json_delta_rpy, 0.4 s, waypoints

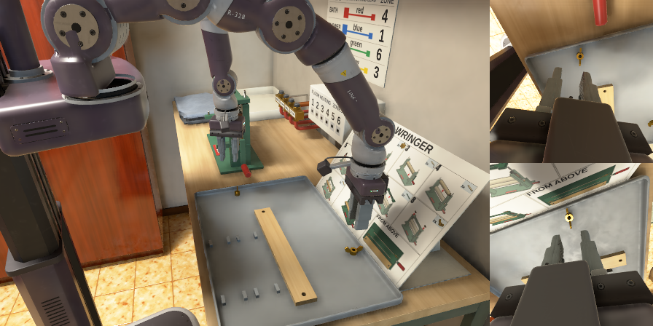R 519 -371 113, 0 0 -100, -39 -92 0, 29. L 380 24 139, 0 1 -100, 78 -63 -1, 29. Base. Camera 23 -799 592, 39 79 -47, 89 -46 -3

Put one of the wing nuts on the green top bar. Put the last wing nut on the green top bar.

{"right": {"position": {"x": -0.1, "y": 0.2, "z": -0.1}, "rotation": {"roll": 0.0, "pitch": 0.1, "yaw": 0.0}}, "left": {"position": {"x": 7.2, "y": -30.5, "z": -22.5}, "rotation": {"roll": -0.6, "pitch": 0.1, "yaw": 8.7}}}
